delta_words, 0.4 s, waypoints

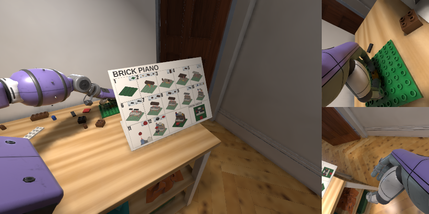R 475 127 42, -75 56 35, 64 48 59, 37, tips 15 21 124, 24 73 125, 6 72 125, -10 40 66. L -277 386 558, -20 94 29, -79 2 -61, 11, tips 18 -28 106, 18 -64 108, 6 -43 72, -10 -40 64. Base. Head 35 35. Camera 398, 0 57 82, 100 0 0

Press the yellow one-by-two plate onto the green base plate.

R open 1t500500500i500499500m500500500r500500500 L up 8 away 1 tipnear 2 cw 1 tipright 1 close 11t500494498i501506498m500500496r500500496 B500500500 E499500
